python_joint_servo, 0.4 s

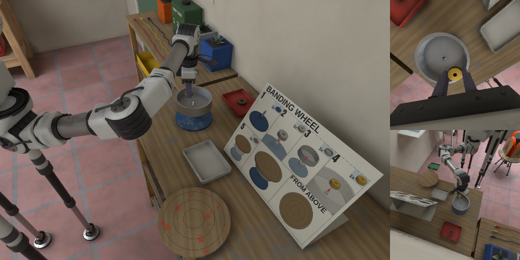R joints 22 106 -83 85 -75 99 -108, 751 212 166, -1 -1 -100, -11 -99 1, 31. Torso joints 570. Base. Camera 680 -591 766, 8 70 -71, 99 -12 0
arm.servo_j([0.377, 1.842, -1.452, 1.484, -1.301, 1.723, -1.888])
arm.gripper.move(0.031)
torso.move(0.570)
base.move(0.000, 0.000, 0.000)

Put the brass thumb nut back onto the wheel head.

arm.servo_j([0.287, 1.825, -1.516, 1.382, -1.330, 1.674, -1.640])
arm.gripper.move(0.001)
